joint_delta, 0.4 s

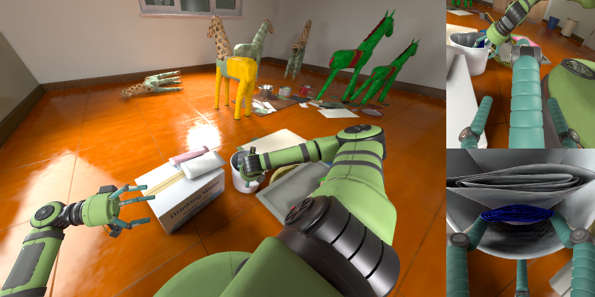R joints 18 90 -49 127 36 -70 -103, 377 -468 149, 34 -42 -84, -43 -86 25, 80. L joints 45 10 -37 67 119 -92 -35, 438 -67 303, -49 -87 -6, -65 32 69, 90. Torso joints 23. Head -43 39. Camera 112 -58 703, 56 -53 -63, -68 -73 0

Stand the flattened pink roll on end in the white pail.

R512525513531528485499500 E500500
